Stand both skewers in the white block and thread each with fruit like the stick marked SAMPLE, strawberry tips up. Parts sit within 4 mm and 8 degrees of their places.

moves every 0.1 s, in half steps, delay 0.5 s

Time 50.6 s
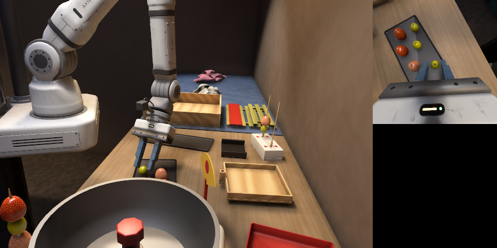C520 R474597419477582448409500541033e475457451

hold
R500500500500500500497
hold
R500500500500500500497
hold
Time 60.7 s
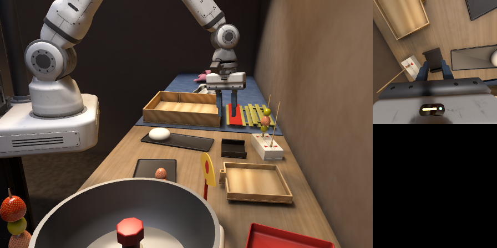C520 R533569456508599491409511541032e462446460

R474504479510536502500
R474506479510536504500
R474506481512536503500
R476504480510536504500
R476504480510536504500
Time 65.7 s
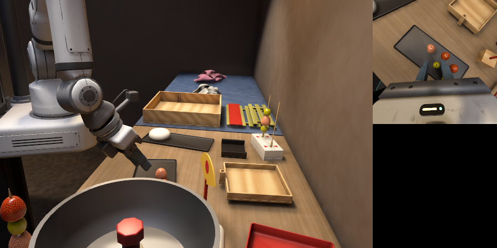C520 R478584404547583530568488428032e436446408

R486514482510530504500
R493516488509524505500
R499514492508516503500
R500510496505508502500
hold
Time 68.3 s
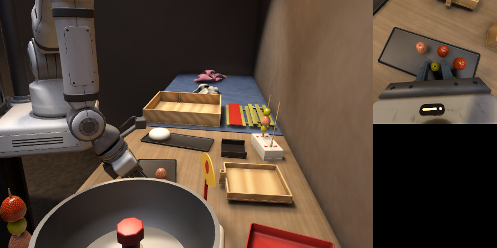C520 R481598403552582525544500410029e444458398

hold
hold
R500500500500500500497
R500500500500500500496
R500500500500500500509
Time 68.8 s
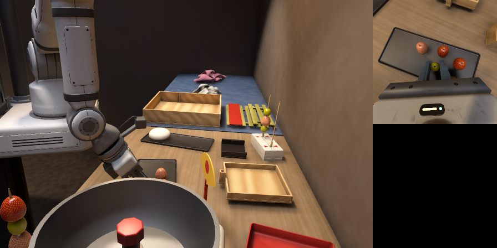C520 R481598403552582525544500410022e444458398

R500500500500500500509
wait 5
R500476500
R506452504499500498500
R531436517497494497500
R557432532498490496500
R576436539501488497500
R580442544504486498500
R584446544504486498500
R587450546502488499500
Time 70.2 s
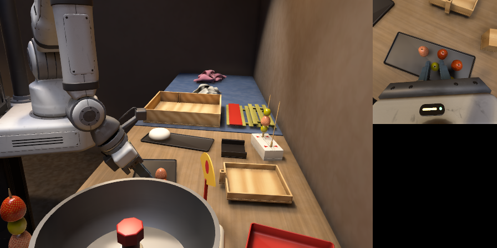C520 R484589404552582525545499411022e442451406

R588452547502488499500
R586452548502490499500
R586454548503492501500
R588456547501492502500
R588458547501494502500
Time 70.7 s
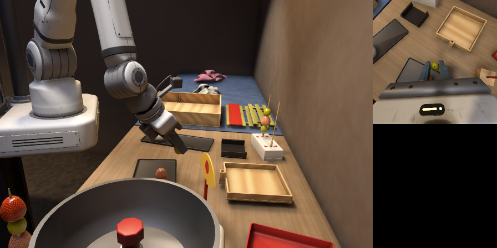C520 R505574416549581532555499417022e445443424

R588460549501496502500
R588462549
R588462549500498500500
R588464549
R589466551
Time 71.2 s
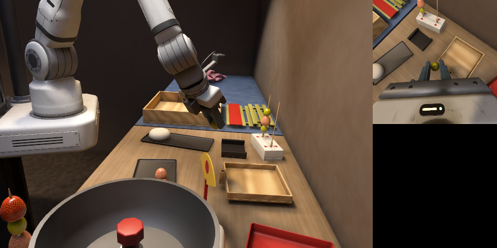C520 R529562429545581537562501422022e451442434

R587470552499500498500
R581476548
R560486538499500498500
R539494525
R519496514
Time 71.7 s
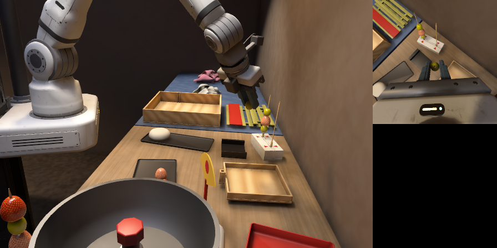C520 R553552442543582537563502423022e459445442

R508498508499498498500
hold
hold
R499500498
hold
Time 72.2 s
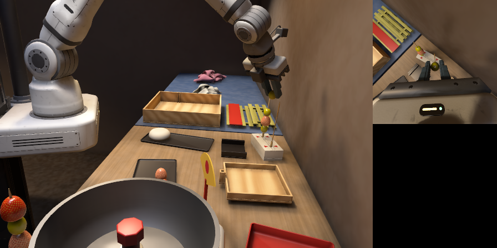C520 R568549451544582537563501423022e466449446

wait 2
R516502513501500502500
R533504525500500504500
R539512529501500506500
R531518526
R514520513
R502524506
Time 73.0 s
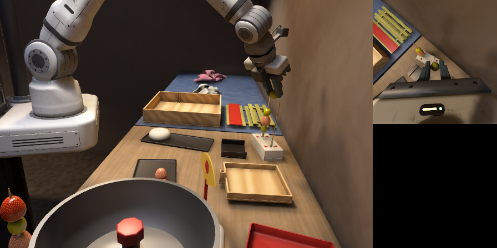C520 R569549452544582537564500423022e467450446

R498540501
R497558499
R497568499
R494570501
R493572499
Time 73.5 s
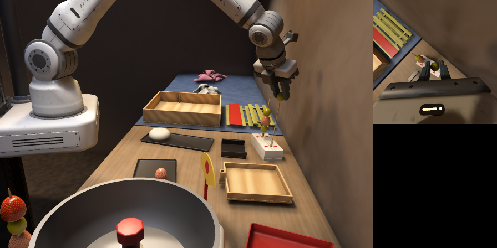C520 R576553458541583537564502423022e473456448

R496572500
R497566499
R496558500
R496542500
R497526499
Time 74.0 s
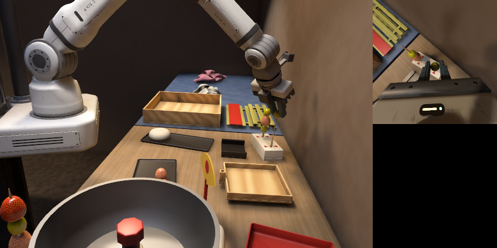C520 R575570458541583537564503423022e480463447

R499510498
hold
hold
R498500501501500502511
hold
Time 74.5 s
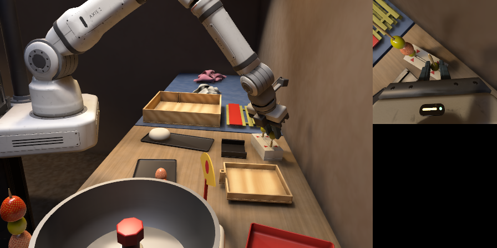C520 R574585458541583537564502423022e485470446

hold
hold
R499496498
R486484488
R469472474497500499507
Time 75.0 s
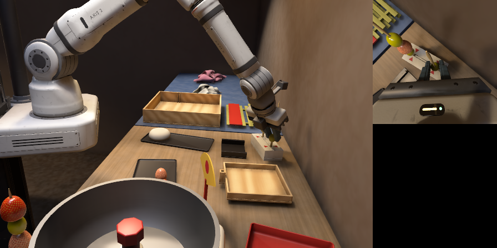C520 R574586458541583537564503423023e486470446

R447468457496494500500
R430470447494486502500
R417480442493478503500
R410490443493472503500
R406496442493468503500
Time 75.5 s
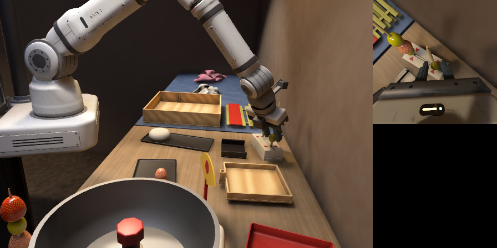C520 R572584456541583537564503423038e483467445

R406500442493466503500
R405504445493464503500
R405506445494464502500
R404506443496464502500
R402508444499464503500
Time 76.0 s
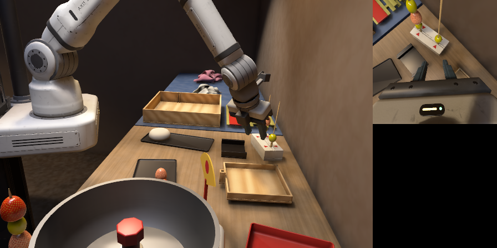C520 R551578442533586539577499436040e472457436

R403510446501464502500
R404512448503464501500
R404516449505466502500
R403520452507466501500
R408524457510466502500
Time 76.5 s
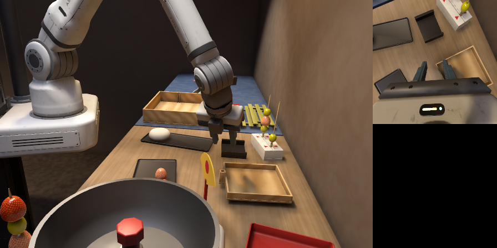C520 R525579426519588543593497464040e463453426

R415526464512470502500
R439528478510478502500
R463526494508486503500
R484516503503492503500
hold
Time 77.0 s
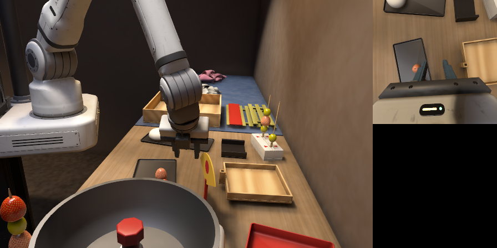C520 R499583413504586551600498495040e457455414

hold
hold
hold
R499512509
R498524520
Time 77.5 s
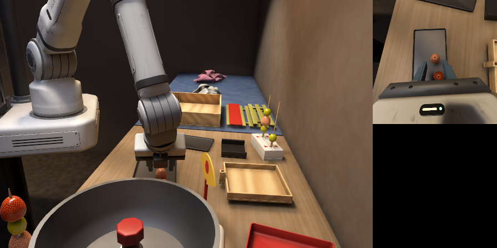C520 R487589410495582557600500510040e458459408

R498532527
R498532525
R500526520
R499520513
R499512509
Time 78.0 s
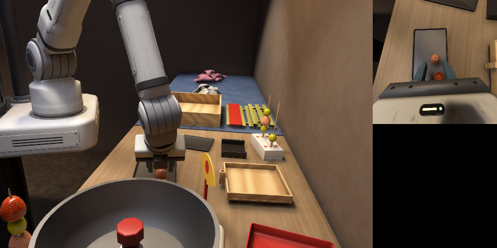C520 R487591412495582557600500510040e459460408

R498506505
hold
R500500500
R502498499500500500497
hold
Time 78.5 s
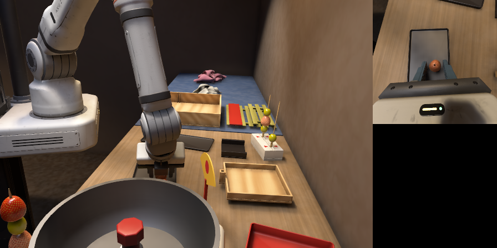C520 R487598417495582557600500510040e463464408

R500500500500500500496
hold
R500500500500500500497
hold
R500500500500500500497
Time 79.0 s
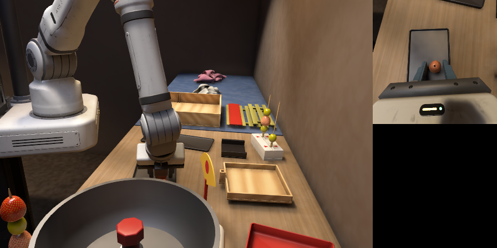C520 R487598417495582557600500510037e463464408

hold
hold
hold
R500476500
R505450502
R529434512493508499500
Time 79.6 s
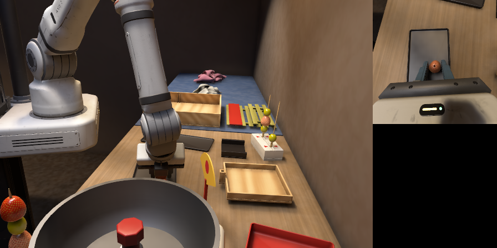C520 R487598417495582557600500510031e463464408

R557430521486516497500
R575432529484522498500
R583438532487526499500
R588444534491528499500
R591446535493530499500
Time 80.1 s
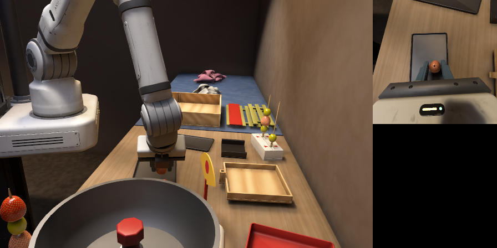C520 R490589418496583555600500507031e460457413

R594448536497530497500
R594448536498532494500
R594450536500534496500
R594452536503534497500
R594454538505534496500
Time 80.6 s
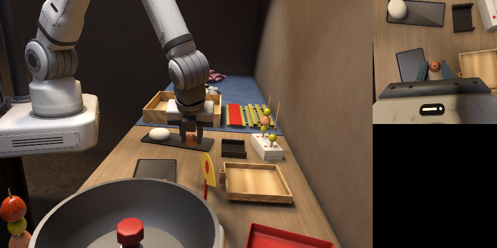C520 R512573426508589544599499484031e457447429

R595456540507532495500
R596458542508532494500
R596460542511532495500
R592464543513528495500
R583472543511522495500
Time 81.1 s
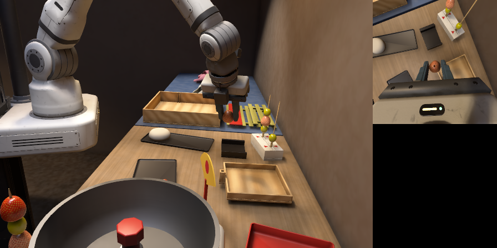C520 R538560436524589539589497454031e459446438

R563484536507514497500
R540494527505506496500
R519498514
R509498505
hold
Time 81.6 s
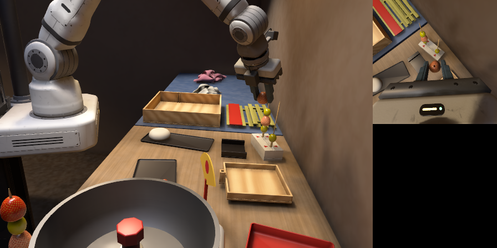C520 R563550448537584539574499432031e465449443

hold
hold
hold
hold
R515502515501500502500
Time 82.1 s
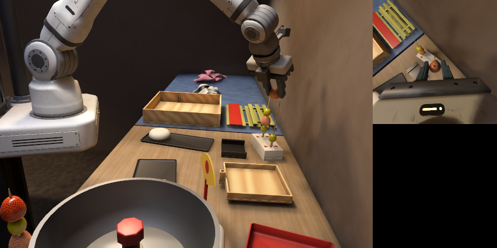C520 R569549451540583540572499430031e468451445

R530504530501500506500
R534514533
R524520525502500504500
R510522513501500502500
R502528504
R498544501
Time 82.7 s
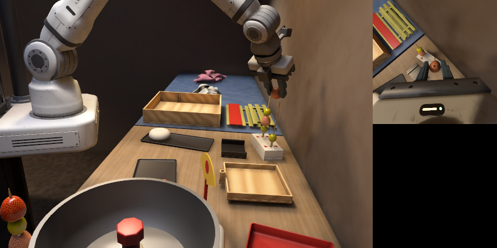C520 R572550455538583540572501430031e471454446

R497560497
R495572498
R496572500
R496568500
R496560500
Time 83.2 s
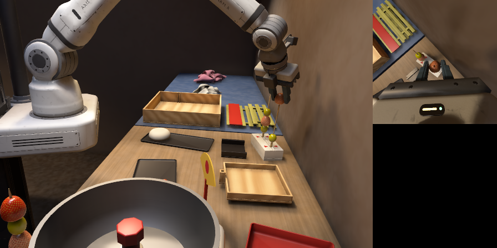C520 R575558458537584540572502430031e476458447

R497544497
R497526499
R498512501
hold
hold
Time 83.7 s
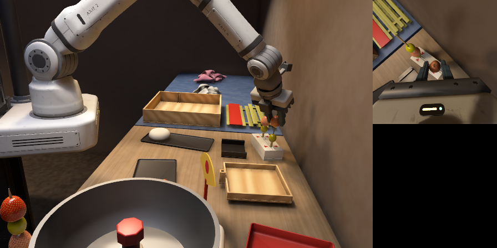C520 R574576458537584540572502430031e483466446

R499498498500500500511
hold
R500500500
hold
R499496498
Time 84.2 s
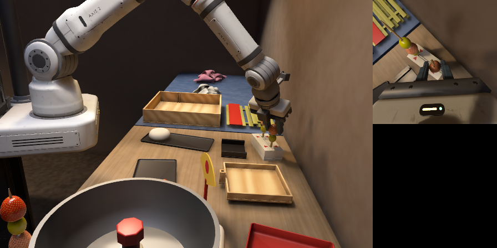C520 R574580458537584540572502430031e484468446

R487484486
R470472470500500500497
R446468451
R427474440499500503500
R413486435498500505497
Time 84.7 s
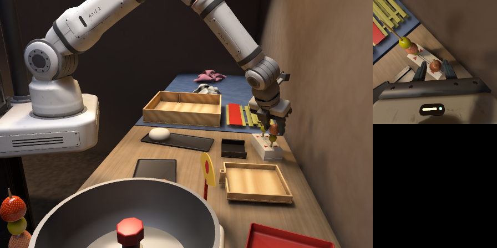C520 R574580458537584540572502430042e484468446

R409494434
R407500435497498503497
R407504435
R407508435499498503500
R408508437
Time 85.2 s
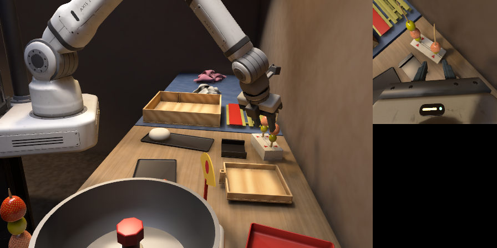C520 R558573445536585540571503430036e474458439

R408508437499502503500
R408510437
R408512437501504502500
R408512437502504499500
R408512437502506499500
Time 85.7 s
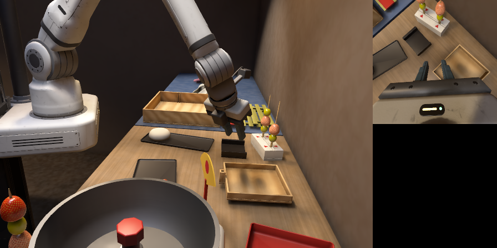C520 R533574427534585539572503431033e462450430

R409514439500508500500
R409516439499508498500
R409518439499510498500
R409520439500510496500
R411522440500510496500
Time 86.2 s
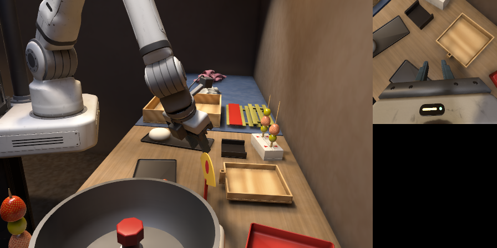C520 R508577410536585539569503428033e450447419

R414526441500510496500
R423528446498510496500
R445530463499506498500
R470530480502502499500
R488520492
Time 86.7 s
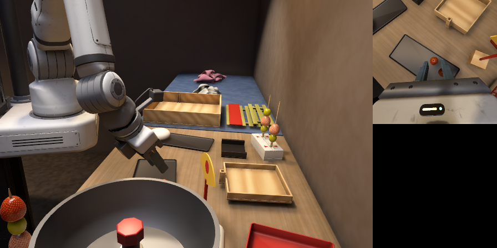C520 R483582394543583535562501422033e437448406

hold
hold
hold
hold
hold
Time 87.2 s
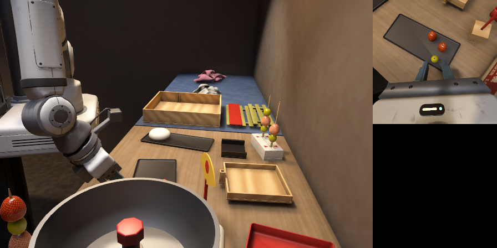C520 R471589385547582534559500419033e431454396

R509512507
R517524514
R520530517
R520532517
R516528513
R514520507
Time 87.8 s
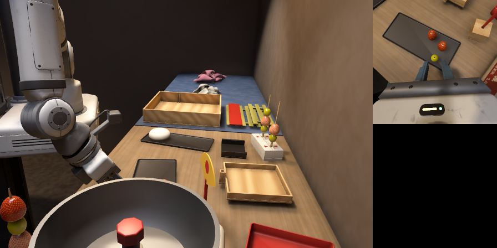C520 R471589386547582534559500419033e432454395

R508510503
R503504503
R501502502
hold
hold
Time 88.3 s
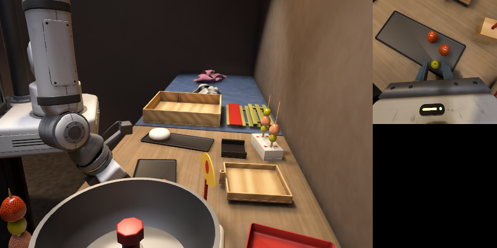C520 R476597389546582534559500419033e438460392

R500500500500500500497
R500500500500500500496
hold
hold
R500500500500500500497
